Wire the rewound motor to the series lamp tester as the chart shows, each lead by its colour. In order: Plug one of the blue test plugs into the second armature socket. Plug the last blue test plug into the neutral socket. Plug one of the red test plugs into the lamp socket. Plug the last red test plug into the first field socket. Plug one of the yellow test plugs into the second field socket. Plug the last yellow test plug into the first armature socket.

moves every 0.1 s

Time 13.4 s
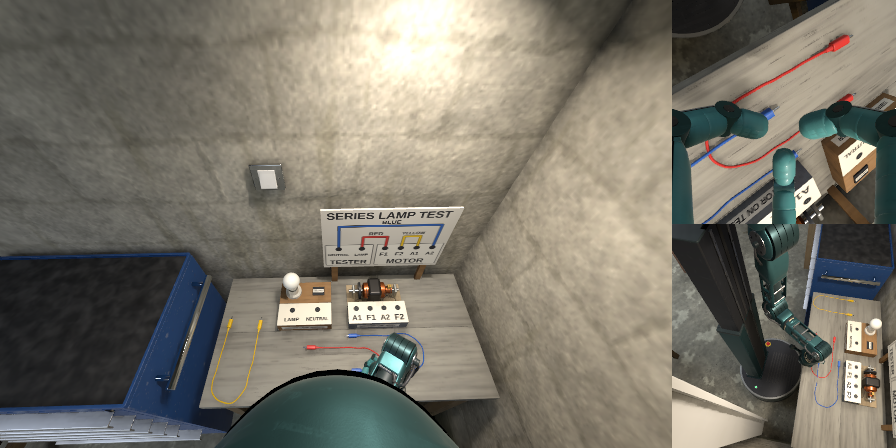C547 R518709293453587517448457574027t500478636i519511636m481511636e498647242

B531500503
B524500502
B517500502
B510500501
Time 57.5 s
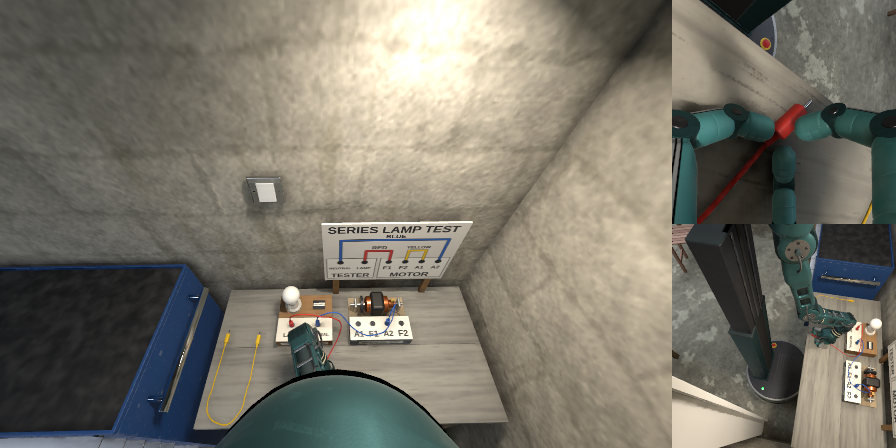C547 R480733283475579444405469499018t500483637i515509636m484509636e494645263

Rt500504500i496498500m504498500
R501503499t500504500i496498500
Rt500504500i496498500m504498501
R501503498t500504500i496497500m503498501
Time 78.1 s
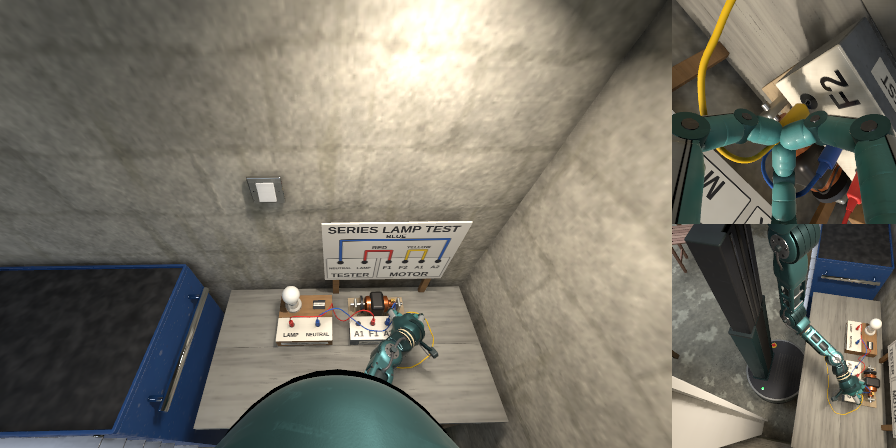C547 R558713340516576563408535482002t500490637i505503634m490506637e502647249

Rt500506496m507496495
R500502499500500500500i495497497m508496494
Rt500507495i495497496
Rm508495494
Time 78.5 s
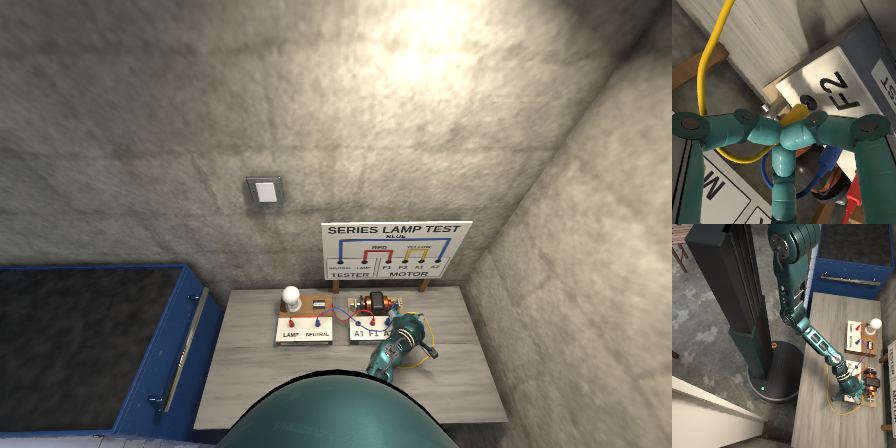C547 R558713340516575563408535482002t500490637i505503634m490506637e502647249

Rt500508494i493496495m510494492
R500503500497500500500t500512492i489494491m515492488
R500505500495500501500t500512491i488493490m515491487
R500506500494500501500
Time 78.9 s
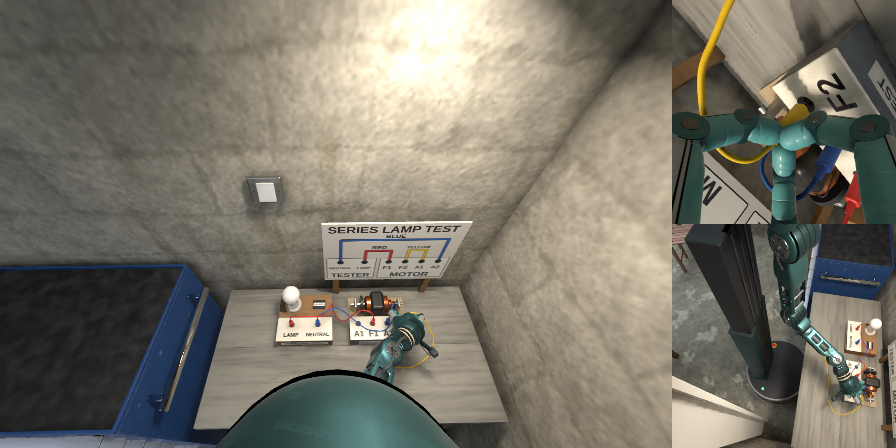C547 R558714340516578561408534480001t500490637i505503634m490506637e502647250

R500506499493500502500m516491487
R499508498492500502500
R499509498492500502500
R499511497
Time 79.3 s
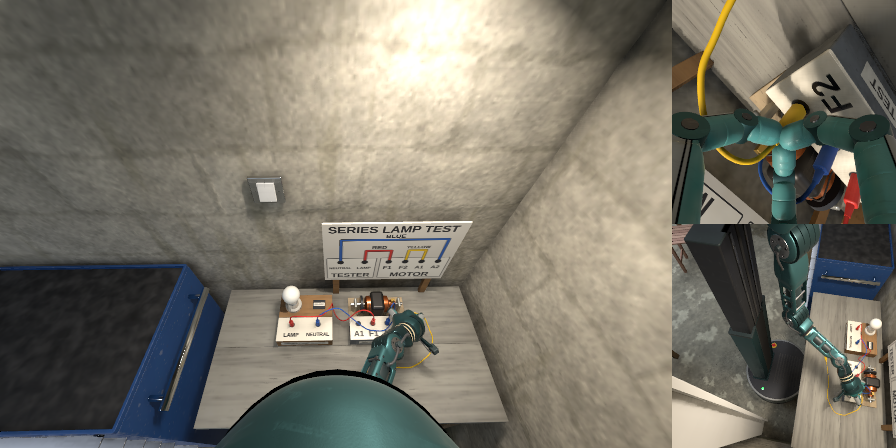C547 R558715341514583554407530478001t500490637i504503634m490506637e504647253

R500511497
R500511498
hold
R499504498
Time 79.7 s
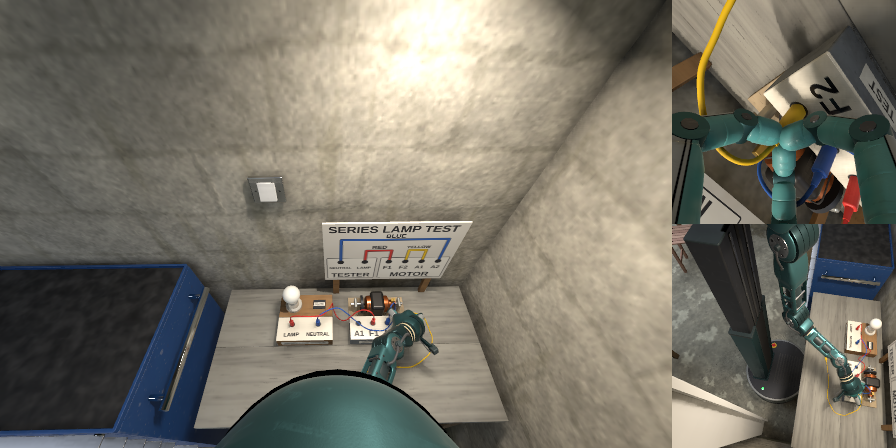C547 R558716341514583554407530478001t500490636i504503634m490506637e504647254

R500499498m515491487
R500498499t500507494i494497494m510494491
R500499499499500500500t500496499i506503500m499500497
Rt500489501i514508502m492505499
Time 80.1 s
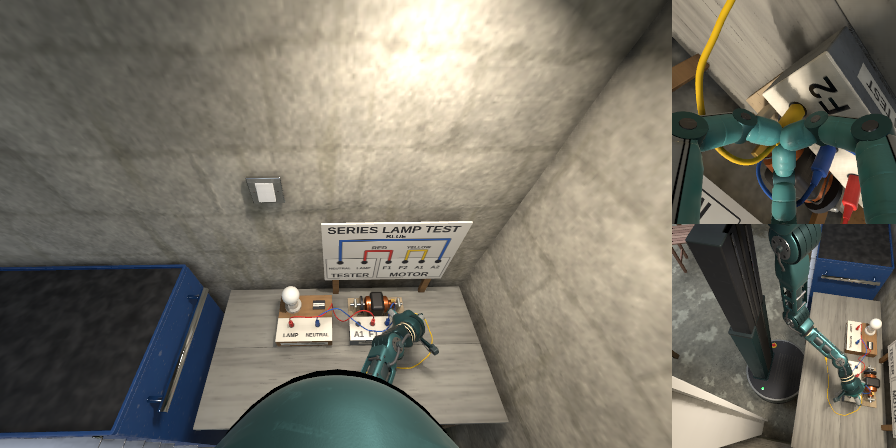C547 R557716339513584552407529477004t500488636i506504633m489506635e503647252

Rt500488502i514508503m490506500
Rt500491501m490506502
Rt500497499m493504501
Rt500500499m495503501
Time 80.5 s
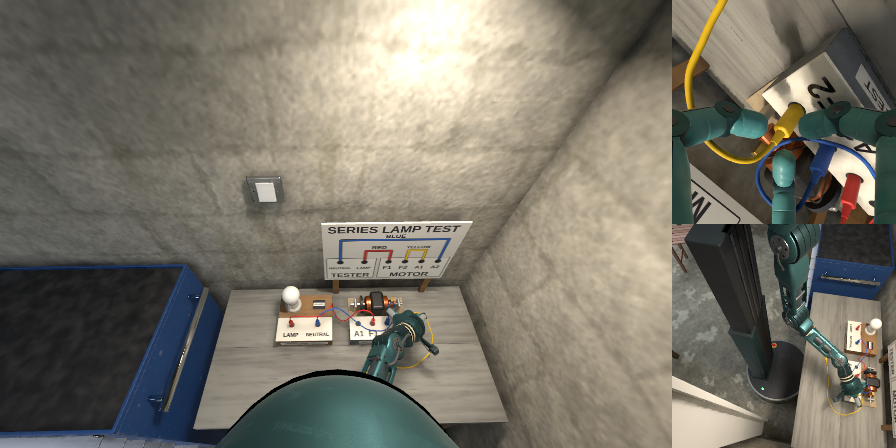C547 R557715339514584552407529477028t500477637i519511637m479512636e503647252

hold
Rm499501501
hold
R500498500m501500500
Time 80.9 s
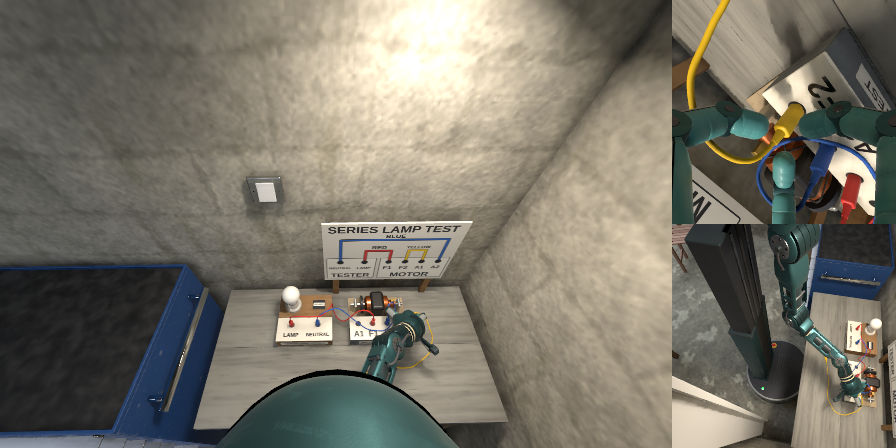C547 R558715340514584552407529477029t500478636i519511637m478513637e503647252

R499495498
R498490494m501499500
R497484489499501500500m501499500
R495479485498503502500m502499500
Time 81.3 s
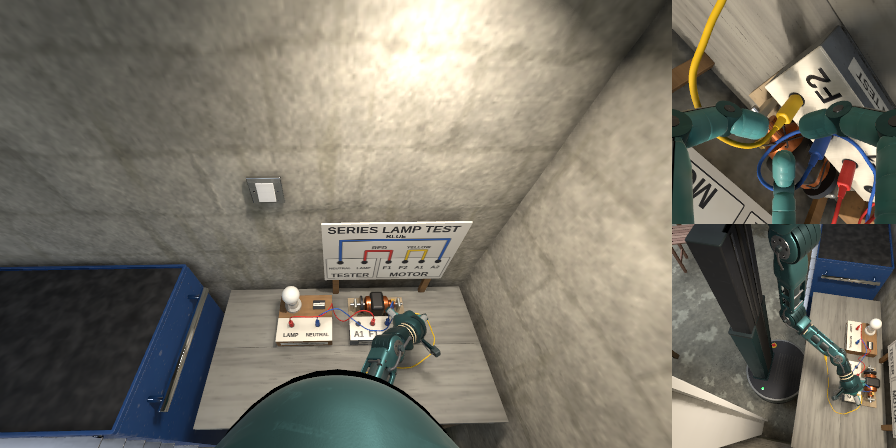C547 R557710336514585551407529478028t500478636i519511637m480512637e501647248

R491476481496507505500
R487479479493511510500
R482486478489516514500
R478495477485519517500
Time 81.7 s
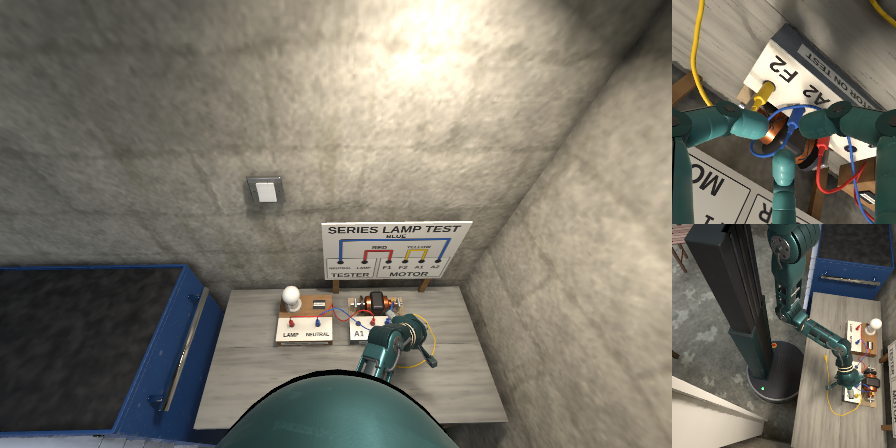C547 R550703327508592539401512494027t500478636i519511637m481511637e499647244

R475502475483521518500
R473508474482522519500
R472513474481521520500
R472517475481521520500
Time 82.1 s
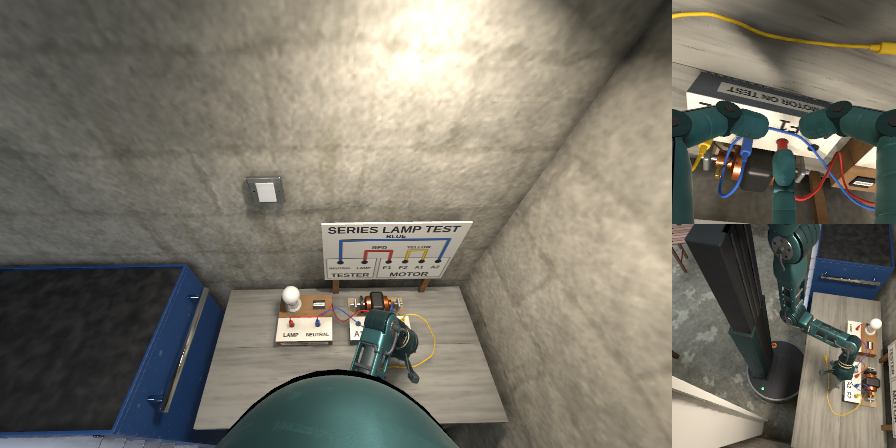C547 R538707315490598515404486524027t500478636i519511637m481511637e501647249

R473519477481521520500
R474520480481520519500
R474521484481519519500
R476521490482518517500
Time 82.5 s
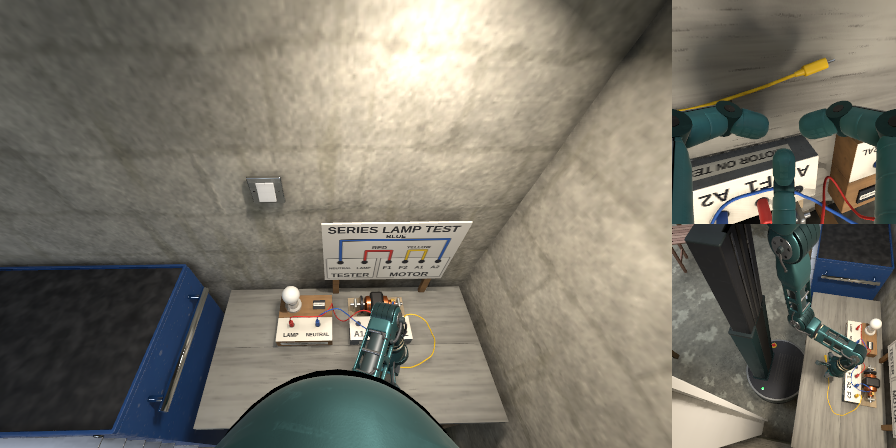C547 R526715307464593496422472555027t500478636i519511637m481511637e505646258

R479519497484515515500
R484514501487511512500
R489509502491507508500
R494505502495504505500
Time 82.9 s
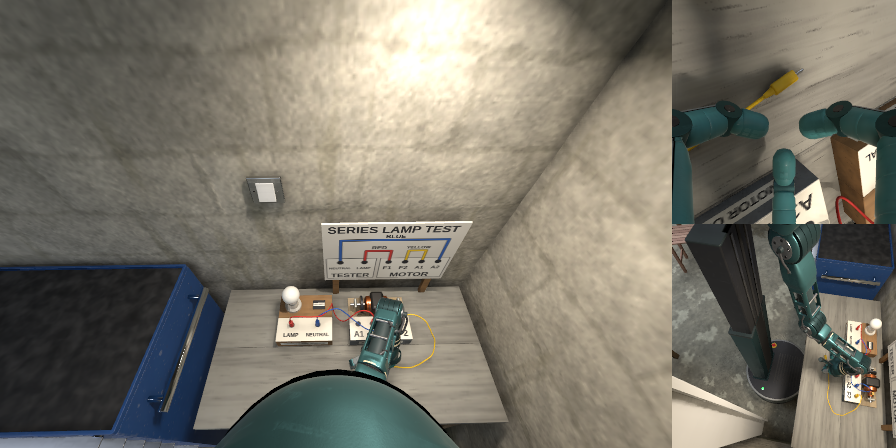C547 R519720307449585488435472571027t500478636i519511637m481511637e511643269

R498502501498502502500
hold
hold
R496504497499500501500
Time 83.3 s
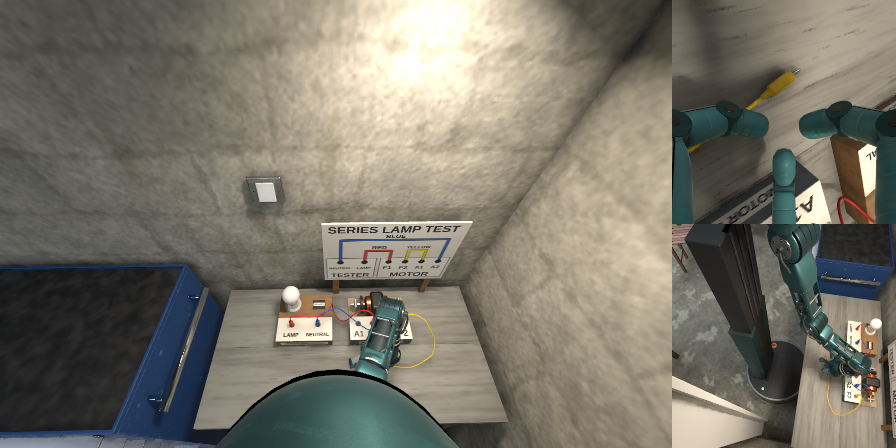C547 R519721307448584487436472572027t500478636i519511637m481511637e512642272

R492509493498501503500
R488514489498502505500
R487518487498503506500
R490516489498502505500
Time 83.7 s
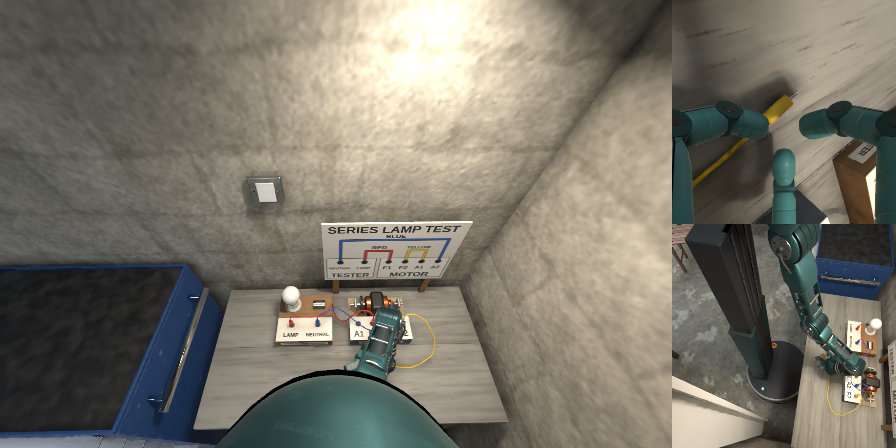C547 R513727302441580486441469575027t500478636i519511637m481511637e512642272

R495512495
R498512499
R500513500t500502500i497499500m503499500
R501510500t500505500i496497500m504497500
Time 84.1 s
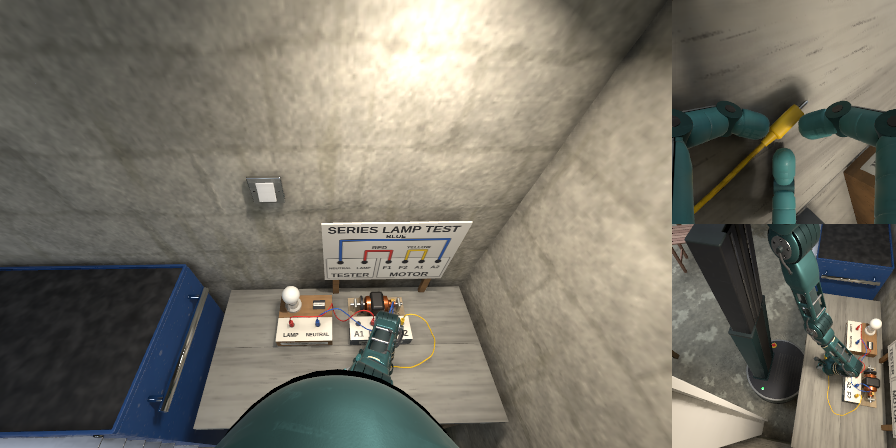C547 R513732301440579486441469575025t500479636i518510637m482510637e514640275

R500507500m505497500
R500504500t500504500i495497500m505497500
Rt500504500i495497500m504497500
R499503499t500504500m504497500
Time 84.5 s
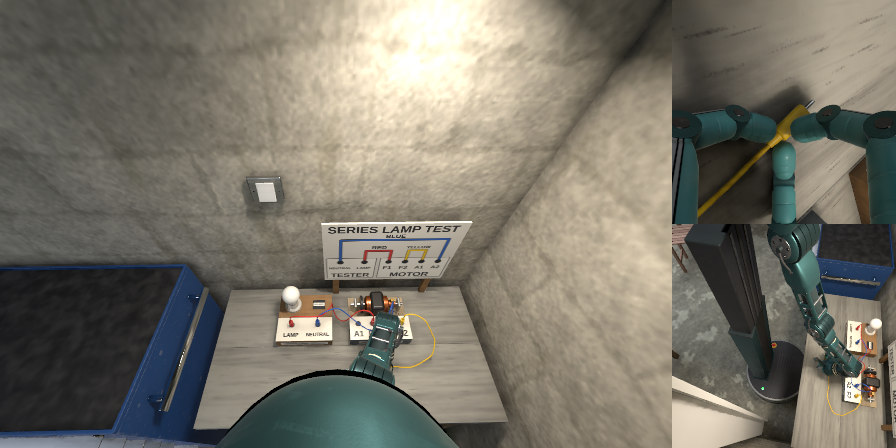C547 R513733302441579486441469575012t500485636i512507637m488507636e515639278

R499503500t500504500i495497500m504497500
Rt500504500i499500500m504498500
Rt500500499i498499499m501500499
R499503498t500502498i495497497m503498497
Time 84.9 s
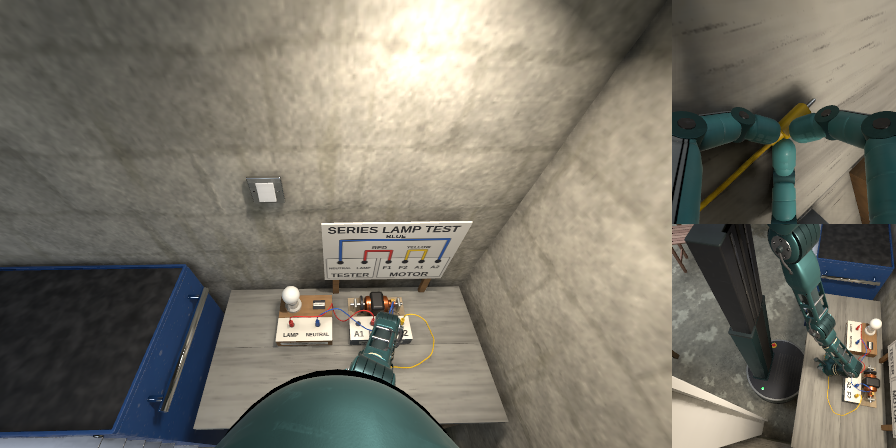C547 R513733302441579486441469575008t500488636i512507637m490506636e515639278

Rt500502497i494497496m504498496
Rt500503498
R499502498i495497497m505497496
R499499498t500504498m506497496
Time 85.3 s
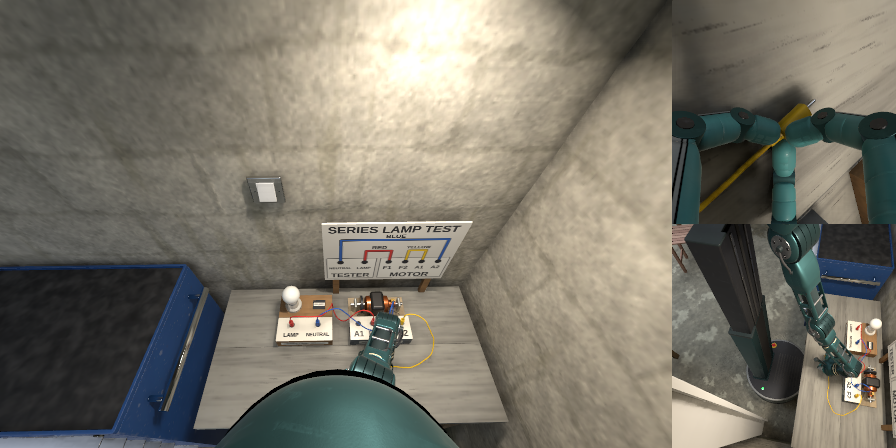C547 R513733302441579487441469575006t500488636i509505634m490506636e515639278

R499496498t500504497m507496495
R499490498t500505496m507496494
R499483499t500503498i500500502m505497496
R499481499t500503499i498499500m505497497
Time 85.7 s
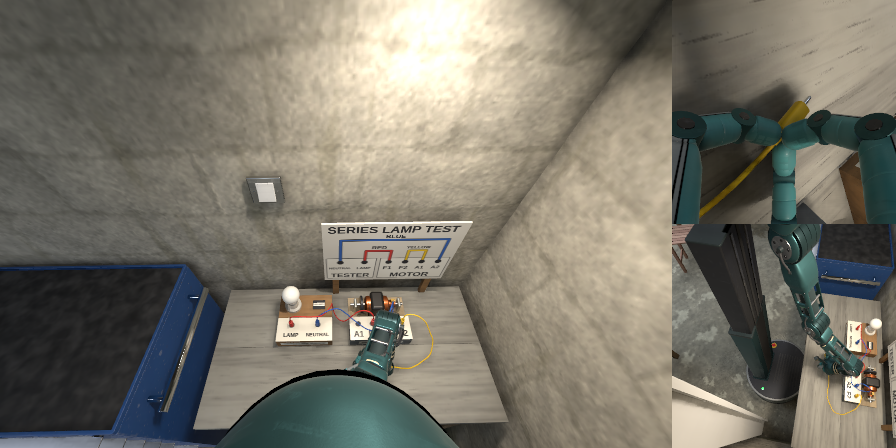C547 R513728301441579486441469575003t500488635i507504633m491505636e513641273

R500482500t500504498i498499499m506497496
R500486500t500505497i497498498m507496495
R500491500t500504498m507496496
R500496500i499499500m506497496
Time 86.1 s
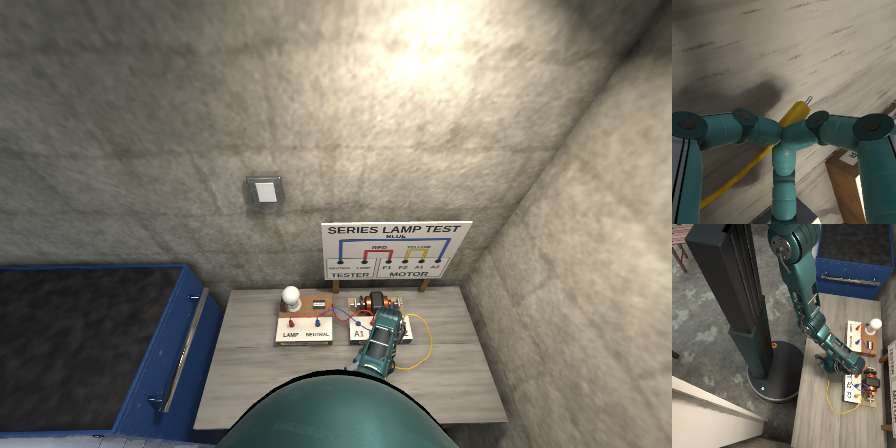C547 R513723301441579486441469575002t500489636i506503633m491505637e511643269

hold
hold
hold
R500498503502499498500
R500496506504497495500
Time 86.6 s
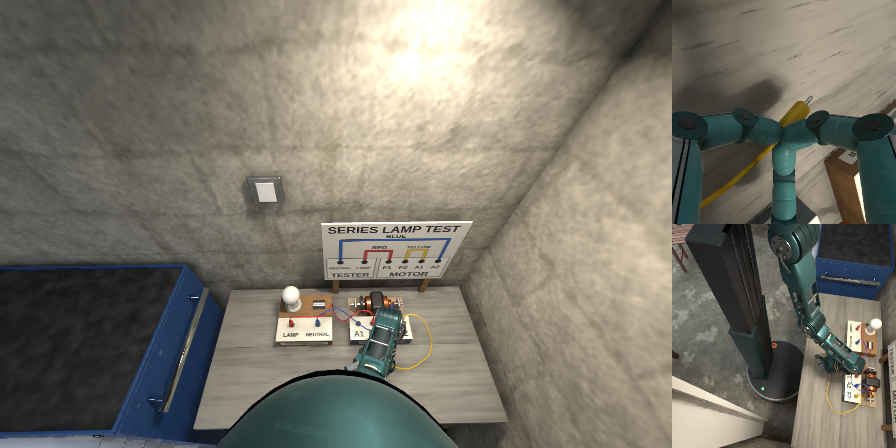C547 R513723302441580486441469574002t500489636i506503633m491505637e511643269

R500493510507493491500
R500491514511490487500
R500488517514488483500
R500487518515487482500t500504497i498499499m507496495
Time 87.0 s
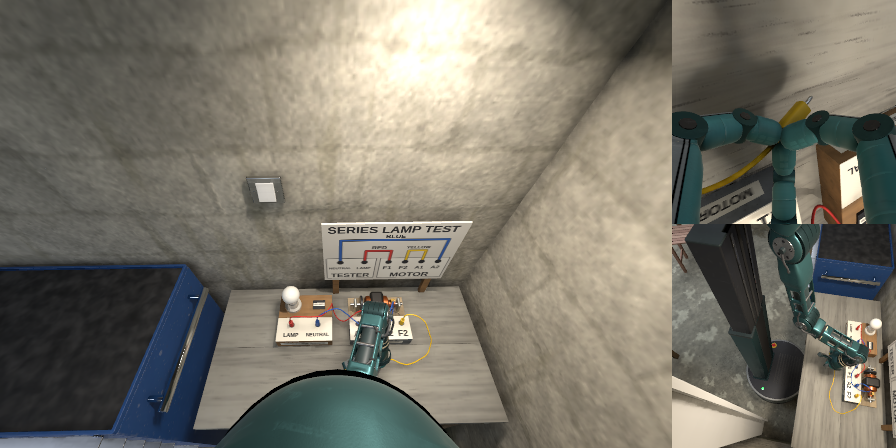C547 R514719308459591492426472561002t500489636i506503633m491505637e505645262

R500487518516486482500t500505497i497498499
R500487518516486482500t500506497i496498498m508495494
R501486517516487482500t500506496
R501486517517487483500m509495493
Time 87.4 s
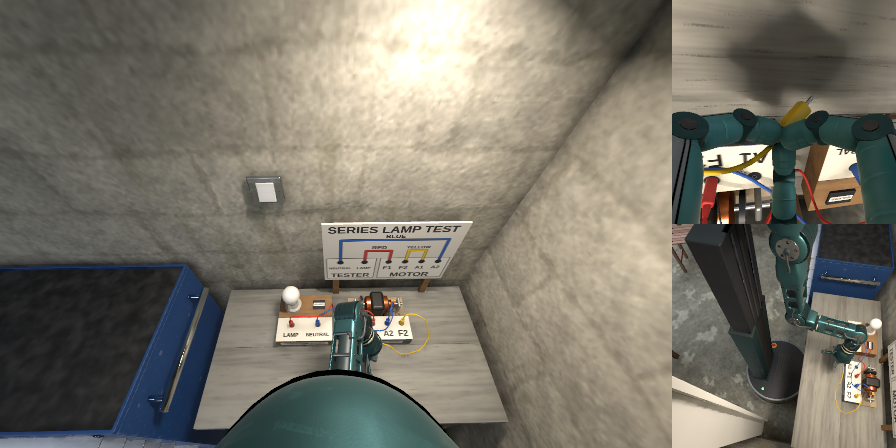C547 R515714316485599508409483539002t500489636i505503634m491505637e501647253

R500487516517487484500t500506496i496497497
R500487515517487484500i496498498m508495494
R500488516518486483500i496497497m509495493
R501489516518485483500
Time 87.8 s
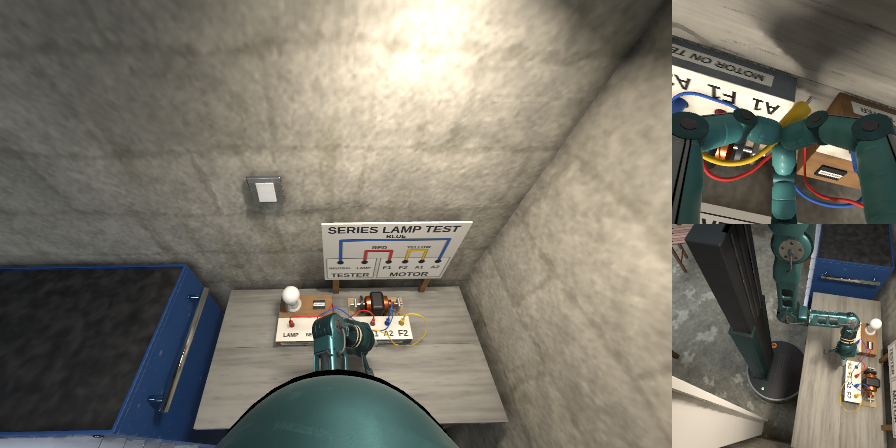C547 R515708323505595531402500518002t500489637i505503634m491505637e500647243

R501492517519485483500
R501495518519484483500
R501499517517484485500
R501502515515486487500
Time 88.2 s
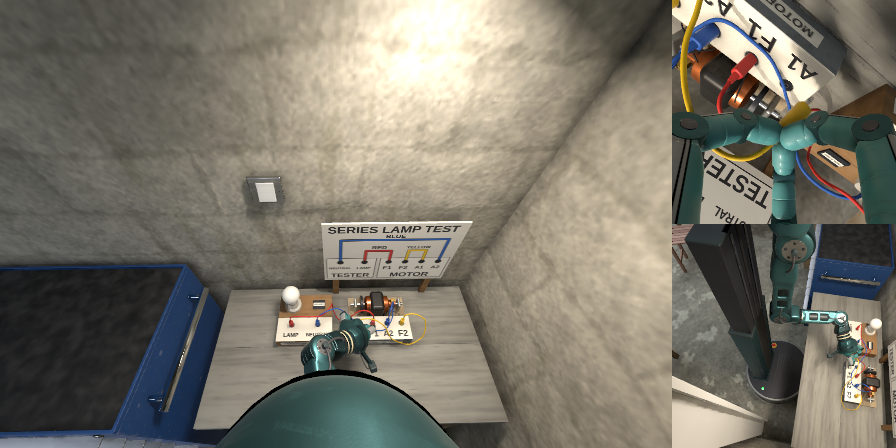C547 R516705332517580557403522497001t500489637i505503634m491505637e502646236

R501506512511490490500
R500509509508493494500
R500508505504496497500t500505497i498499499m507496495
R500506502
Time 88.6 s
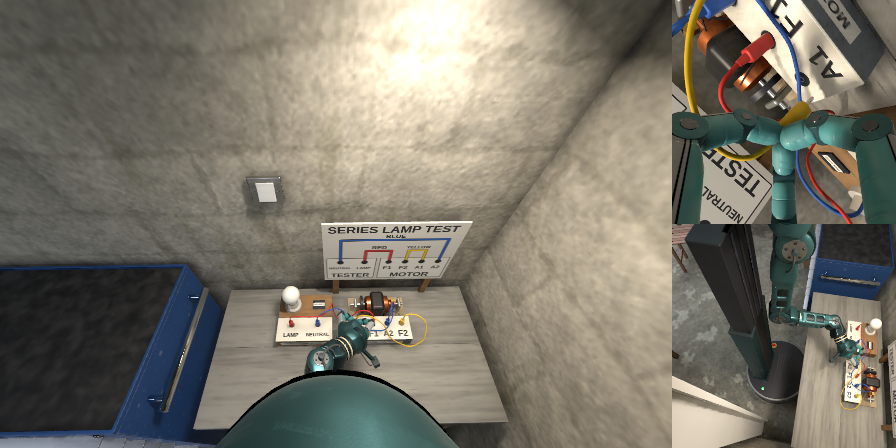C547 R516708336517571568406533489002t500489637i505503634m491505637e502646235

R500503501
hold
hold
hold
R503504502501499497500
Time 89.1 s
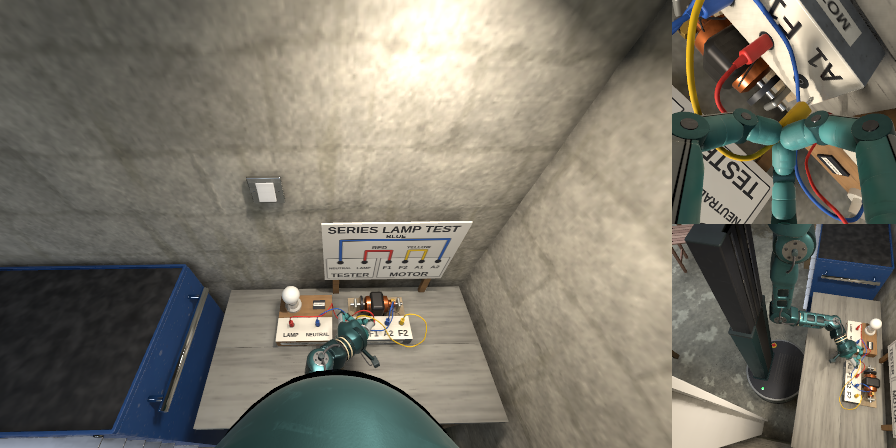C547 R516709336517571568406533489002t500489637i505503634m491505637e502646236

R505507505502497495500
R506507507
R507505509
R508503509500500500500
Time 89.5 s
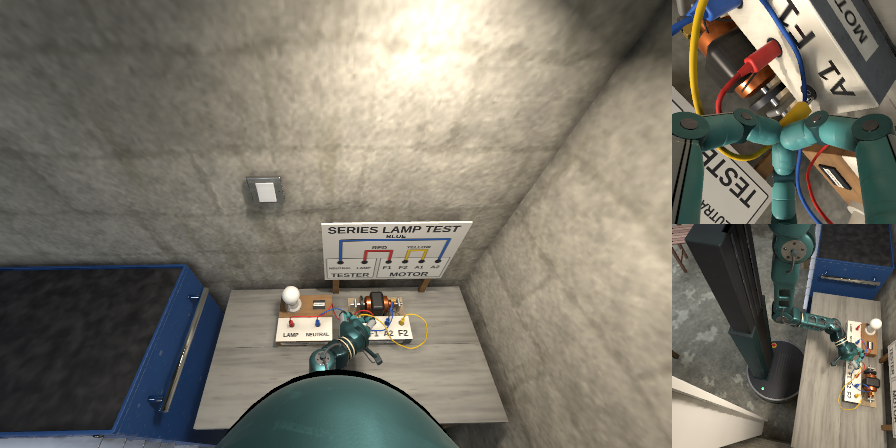C547 R519711339519569570408537488002t500489637i505503634m491505637e501647239

R508501509
R508499510
R508500509
R505500506
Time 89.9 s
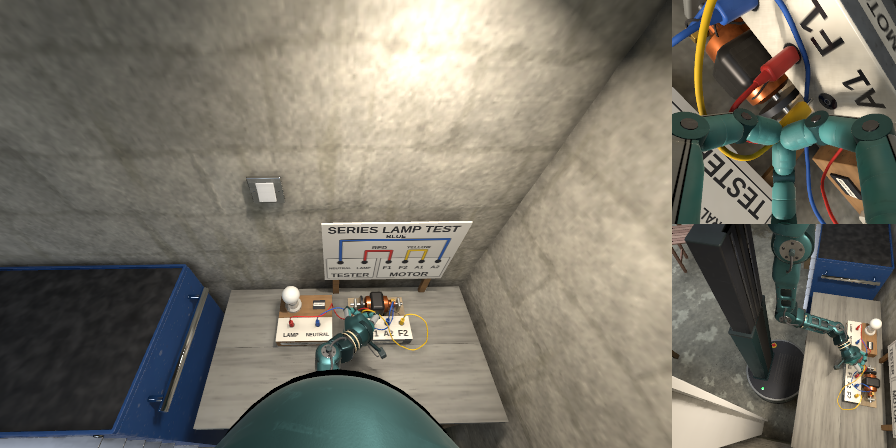C547 R522712343518569570408537487002t500489637i505503634m491505637e500647242

R503499504
R499499500
R496499495
R493499491
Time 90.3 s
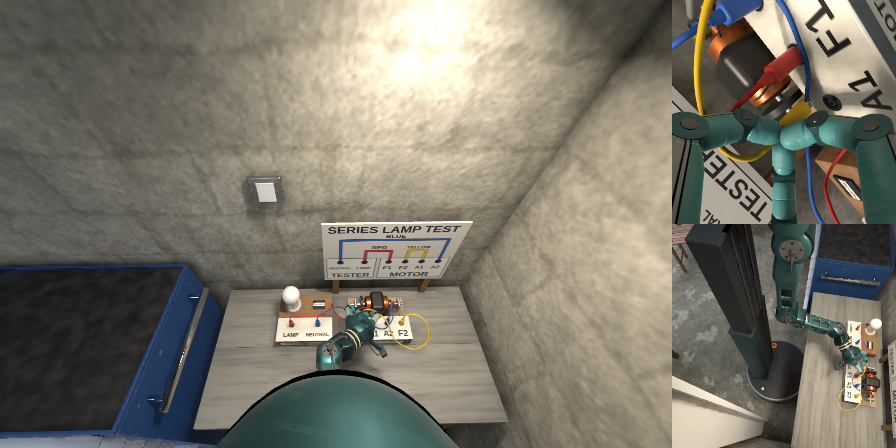C547 R522711343519569570408537487002t500489637i505503634m491505637e500647242

R493499491
R494499492
R495499495
R497500498
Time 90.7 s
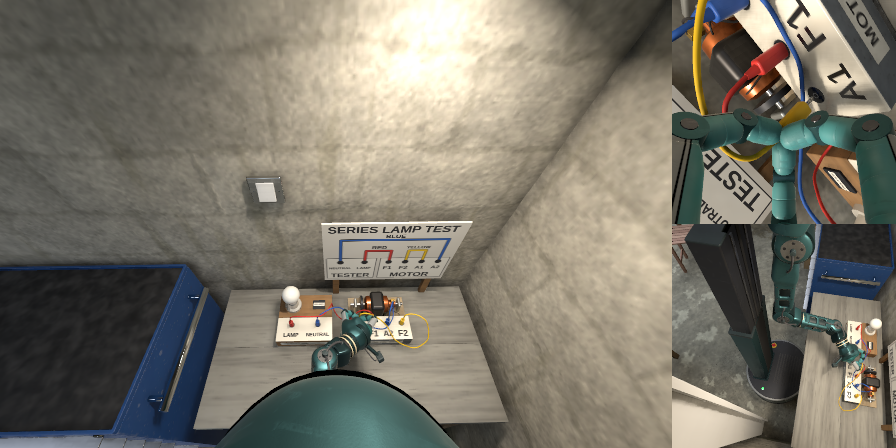C547 R520711340519569570408537487002t500489637i505503634m491505637e501647239

hold
hold
hold
R501500500
R502501501
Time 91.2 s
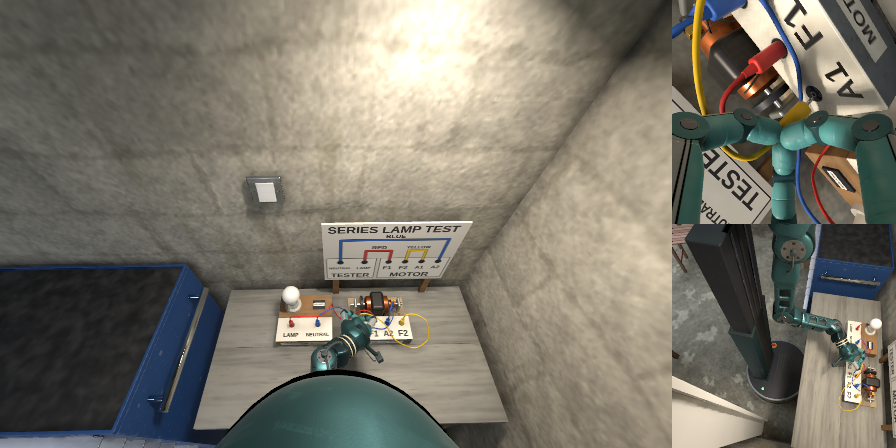C547 R520711340519569570408537487002t500489637i505503634m491505637e501647239

R501502501
R500503501
R500503501
R500503501
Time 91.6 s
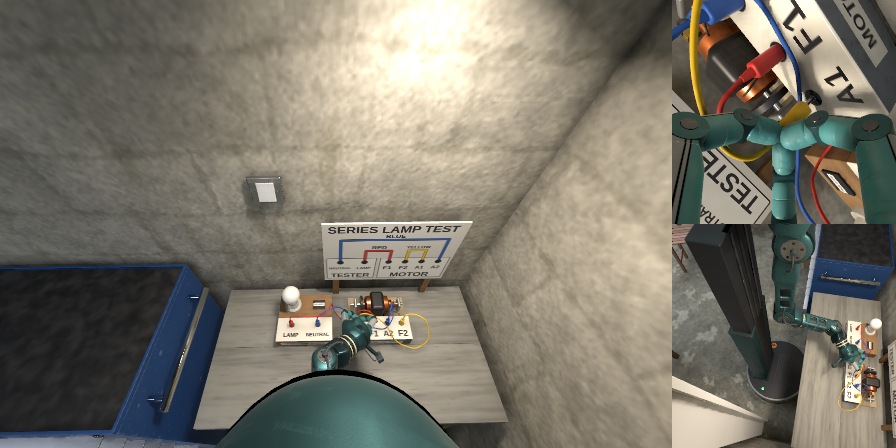C547 R520712340519569570408537487002t500489637i505503634m491505637e501647240

R500503500
R500503500
R500503500
hold
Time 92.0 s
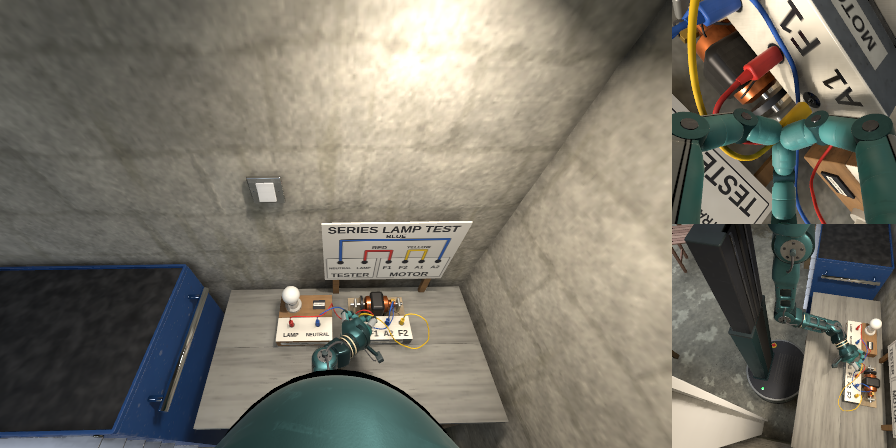C547 R520713340519569570408537488002t500489637i505503634m491505637e500647241

Ri497498498m508495494
Rt500506496i496498498m509495494
R500502499499500500500t500508495i494497496m511494492
R500503499496500501500t500511492i490494492m516491487
R500504499493500502500t500512491i489494491m517490486
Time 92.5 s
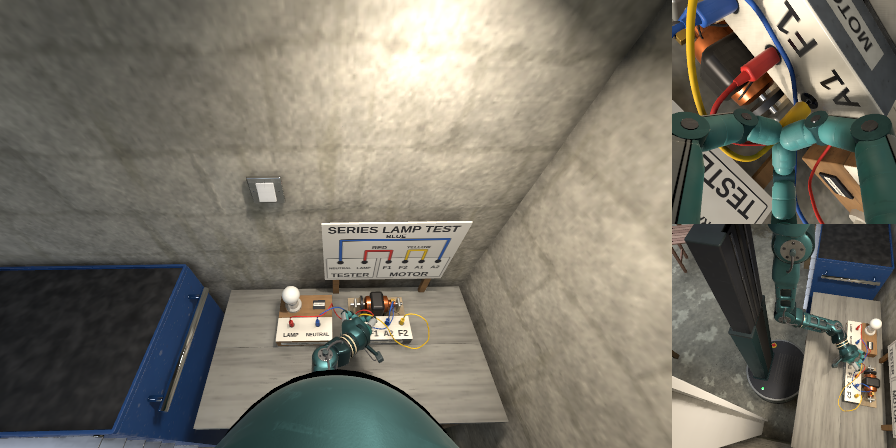C547 R520713340518572568408536486001t500489637i505503634m491505637e500647241

R500505500491500502500
R500506499490500502500i489494491
R501507498490500502500
R501509498490500502500
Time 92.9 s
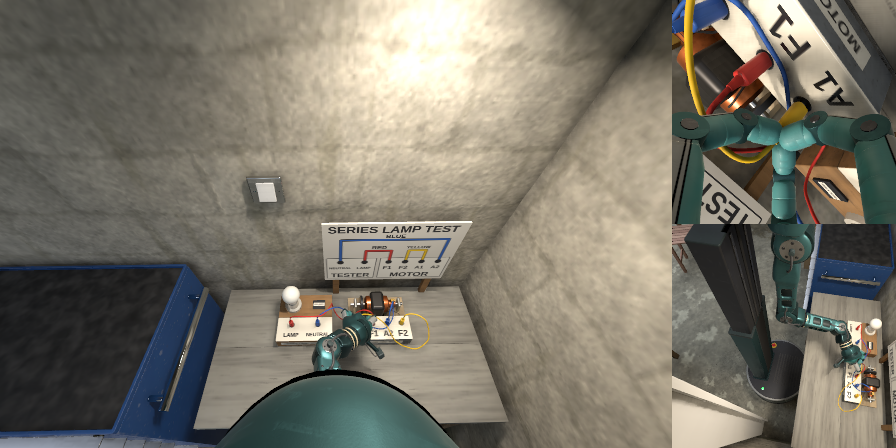C547 R520715340515580558407531482001t500489637i505503633m491505637e500647243

R500510498493500502500
R500511498496500501500
R501510498
hold
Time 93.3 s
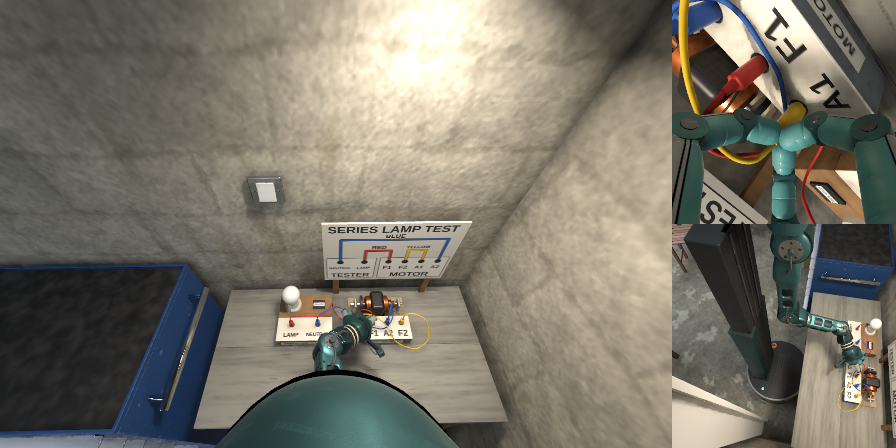C547 R520716341514582556406530481001t500489637i505503633m491505637e500647246

R500504498
R500498498
R501498499t500507494i495497495m511494490
Rt500497497i506503500m499500495
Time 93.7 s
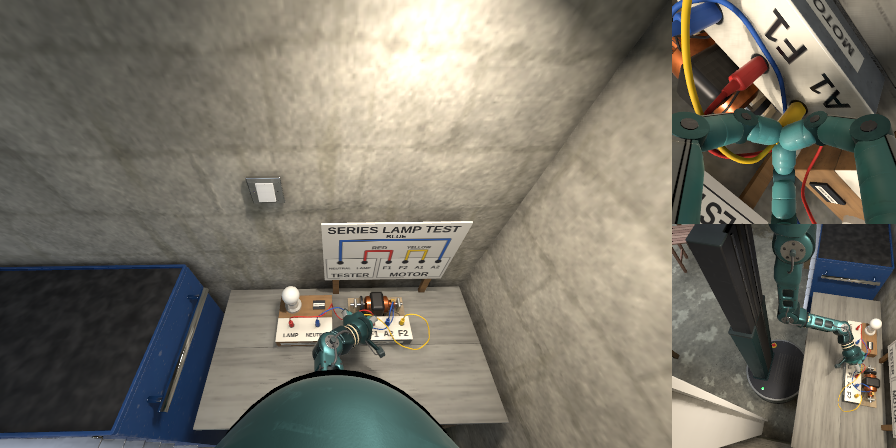C547 R520715339514583554406529480001t500489637i505503634m491505637e500647243

R500499499t500490500i514508503m491505499
Rt500488502m490506500
Rt500491502m491505502
Rt500497500
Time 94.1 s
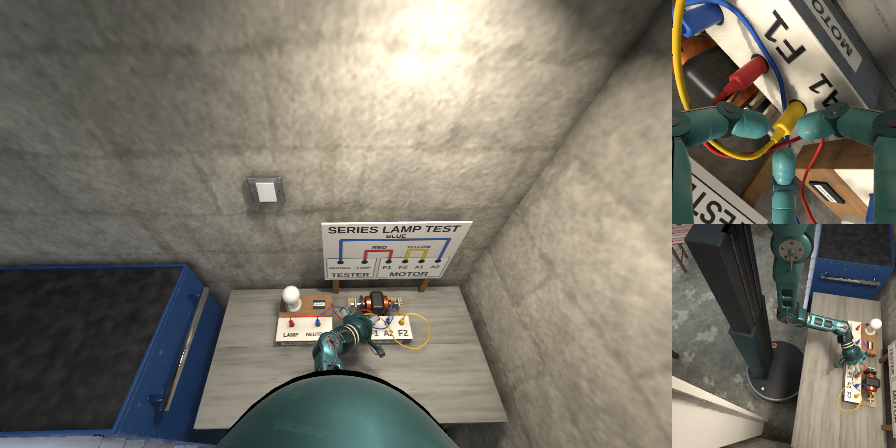C547 R520715340514583554406529480026t500478637i518510637m481511637e500647244

Ri502501500m499501500
hold
hold
R499496497
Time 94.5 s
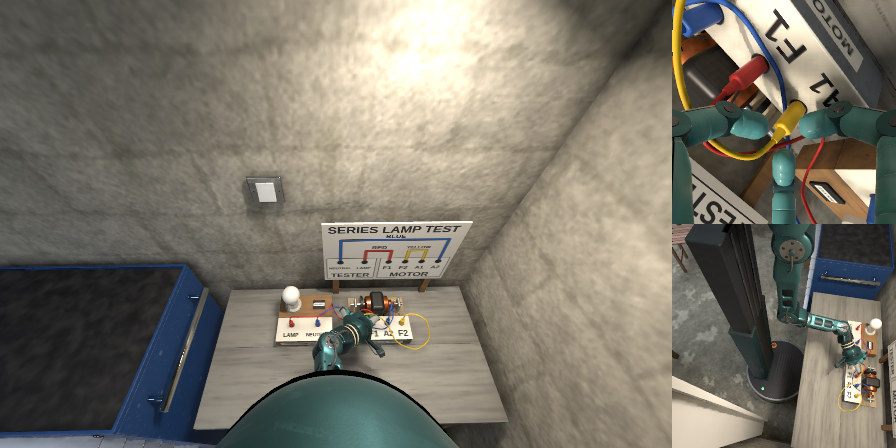C547 R520715339514583554406529481027t500478636i519511637m481511637e500647244

R499492495
R498486491
R497480487
R498475483
